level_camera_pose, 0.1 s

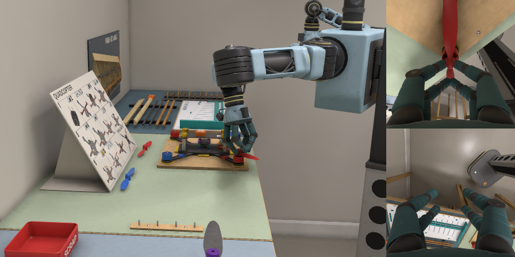R 478 255 2040, 0 100 0, 21 0 -98, 42, tips 19 -29 131, 19 29 131, -19 29 131, -19 -29 131. L 160 443 1442, 20 94 -28, 81 1 59, 9, tips 18 12 130, 19 -13 131, -19 -6 128, -19 4 128. Base. Camera 509, 1 26 97, 100 -2 0
R620564760500600500521500402042t500500500i500500500m500500500r500500500 L540611610520594472581501559009t500500500i500500500m500500500r500500500 B500500500

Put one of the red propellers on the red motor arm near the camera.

Rt500499501 L540611611520594471581501559000t500484493i500528484m500519489r500481489
